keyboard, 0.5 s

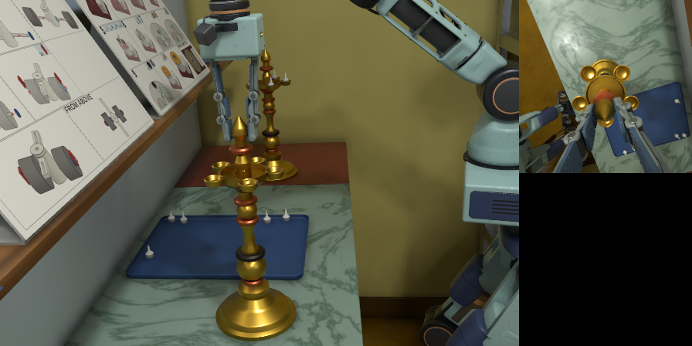R -52 253 887, 0 100 0, -98 0 18, 29. Base. Camera 630, -3 36 93, 100 7 0

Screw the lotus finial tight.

> f1 k1 e57 x29
